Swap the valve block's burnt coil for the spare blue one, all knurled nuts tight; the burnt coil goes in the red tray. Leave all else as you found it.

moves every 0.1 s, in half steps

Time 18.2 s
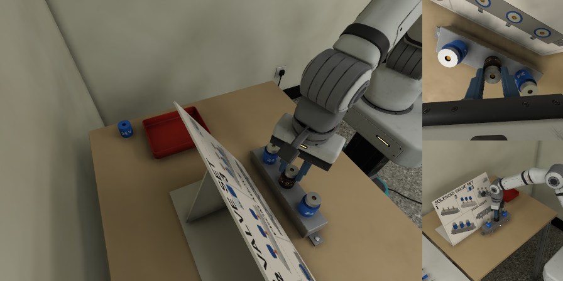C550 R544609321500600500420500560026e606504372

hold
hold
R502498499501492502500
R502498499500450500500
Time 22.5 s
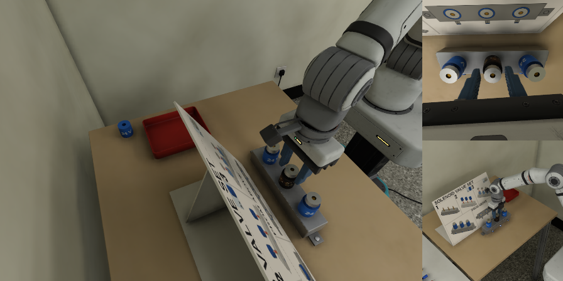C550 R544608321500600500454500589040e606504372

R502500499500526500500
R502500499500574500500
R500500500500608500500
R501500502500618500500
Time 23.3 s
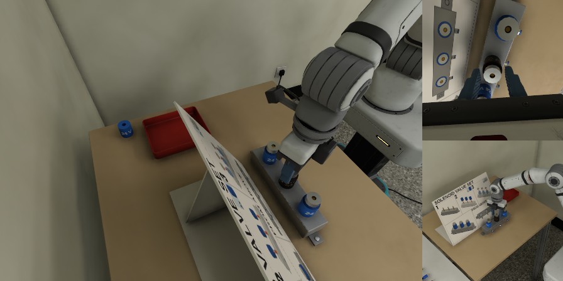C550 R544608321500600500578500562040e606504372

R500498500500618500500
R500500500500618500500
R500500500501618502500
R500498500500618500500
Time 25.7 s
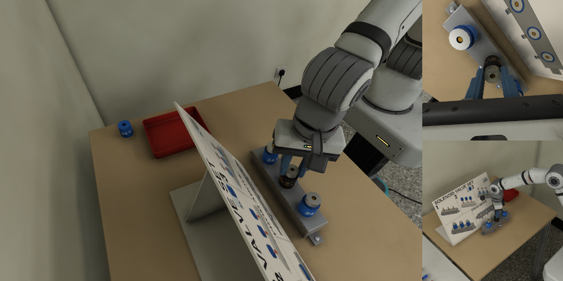C550 R544608321500600500401500513026e606504372

R502498499500392500500
R502498499500380500500
R502498499500380500500
R502498499499380498500
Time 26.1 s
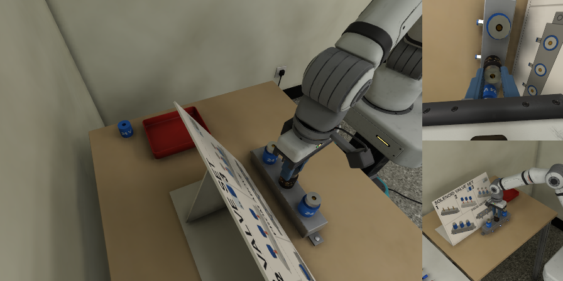C550 R544608321500600500425500434026e606504372

R502498499499380498500
R502498499500380500500
R502498499500382500500
R502498499499382498500
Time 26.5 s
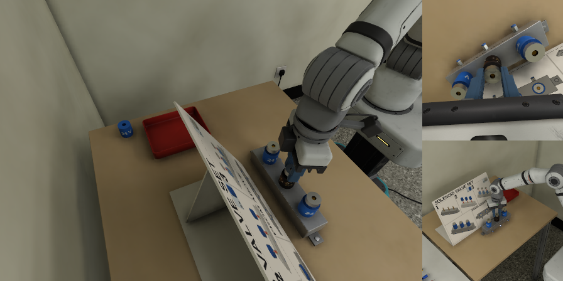C550 R544608321499600500505500400026e606504372

R502498499499380498500
R502498499500380500500
R502498499500382500500
R502498499499382498500
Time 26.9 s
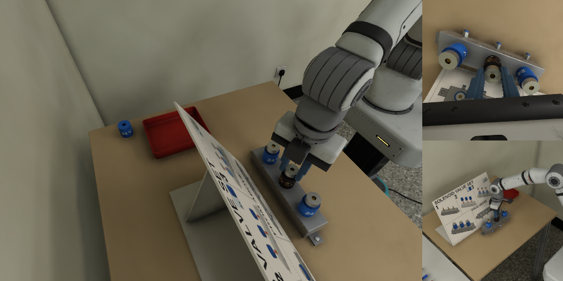C550 R544608320500600500581500442026e606504372

R502498499499382498500
R503498501500382500500
R503498501500382500500
R503498501500382500500
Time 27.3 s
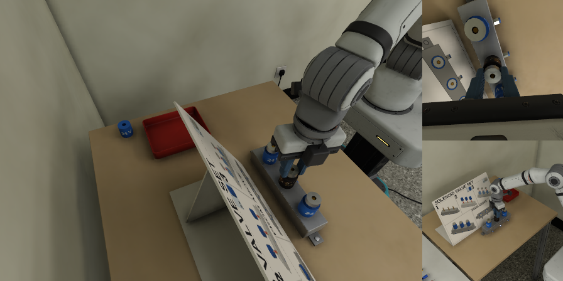C550 R544608320500600500596500527026e607504373

R503498501500382500500
R502498499500380500500
R500498500500408500500
R500498500500456500500
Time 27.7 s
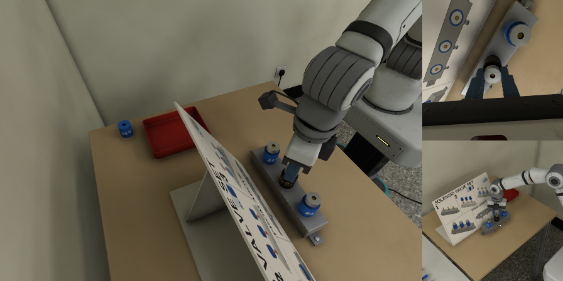C550 R544608320500600500545501589026e607504373

hold
hold
R500498500500500500514
hold
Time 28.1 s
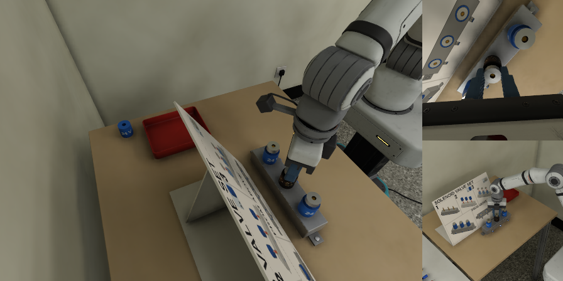C550 R544608320500600500541501591027e607504373

hold
hold
R503500501502508499500
R503500501502550499500
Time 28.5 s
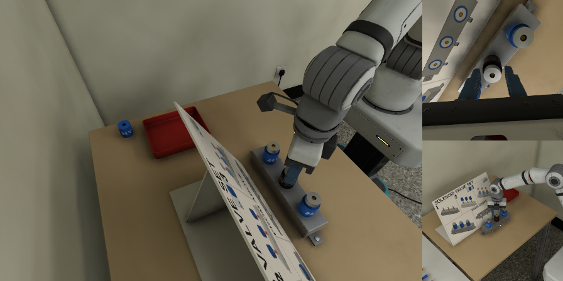C550 R544608321500600500547500588040e607504373

R500500500500594500500
R500500500500614500500
R500500500500618500500
R500500500500620500500
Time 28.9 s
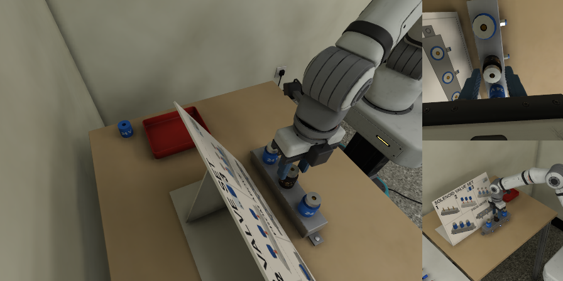C550 R544608320500600500598500522040e606504372

R500500500500620500500
R500500500500618500500
R500498500500618500500
R501498502500618500500
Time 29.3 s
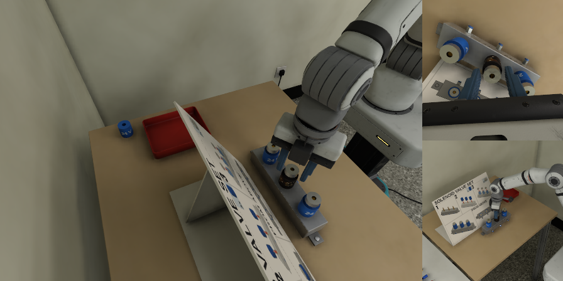C550 R544608320500600500584500446040e606504373

R501500502500618500500
R500500500500618500500
R500500500500618500500
R500500500500618500500
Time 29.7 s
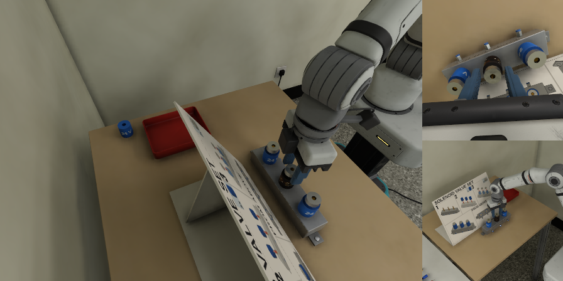C550 R544608321500600500511500401040e606504373

R500500500500618500500
R500500500500620500500
R500498500500620500500
R500498500500618500500
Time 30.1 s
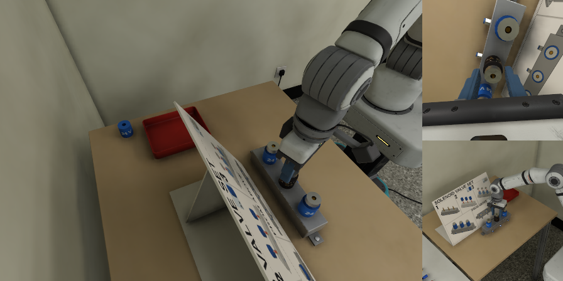C550 R544608321500600500421500439040e606504373

R500500500500618500500
R500500500500618500500
R500500500500610500460
R500498500500568500500
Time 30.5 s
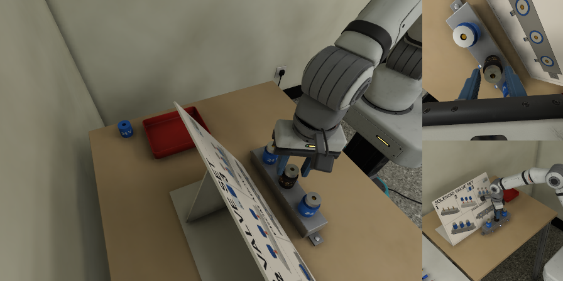C550 R544608321500600500401500516040e606504373

R500500500500524500500
hold
hold
hold
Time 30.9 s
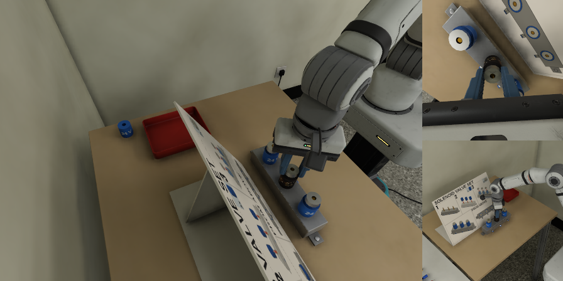C550 R544608321500600500402500520027e606504373

R502500499500492500500
R502500499500450500500
R502500499500404500500
R502498499500384500500
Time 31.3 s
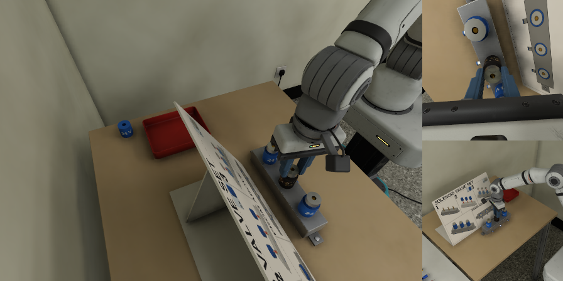C550 R544608321500600500404500473027e606504373

R502498499500382500500
R502498499500382500500
R502498499500380500500
R502498499500380500500
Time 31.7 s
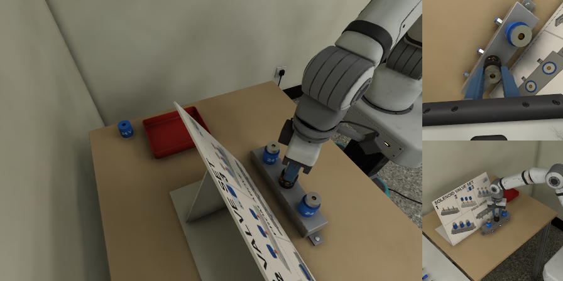C550 R544608321500600500461500408027e606504373

R502498499500382500500
R502498499500382500500
R502498499500380500500
R502498499500380500500
